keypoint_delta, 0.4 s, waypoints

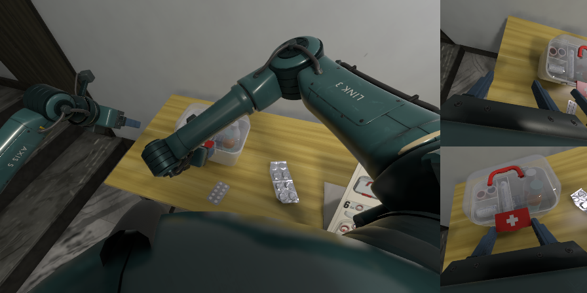R -66 458 362, 24 70 67, 94 0 -33, 73. L -292 404 423, 18 79 59, 95 0 -30, 80. Base. Head -19 51. Camera 1348, 0 78 63, 100 0 0

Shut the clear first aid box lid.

R500505500503502497495502501 B500500500
